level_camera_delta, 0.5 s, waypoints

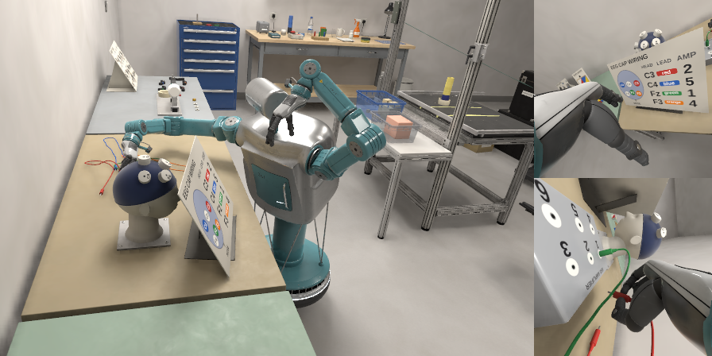R -487 718 1367, -37 77 -52, 45 -34 -83, 2, tips 18 34 106, 19 57 108, 7 45 63. L 84 466 1240, 0 100 0, 63 0 77, 96, tips 15 12 123, 21 -106 124, 4 -106 125. Base. Camera 793, 4 45 89, 100 -8 0

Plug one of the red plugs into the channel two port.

R541478507509481530499t501503499i501496498m500500500 L500500500 B500500500
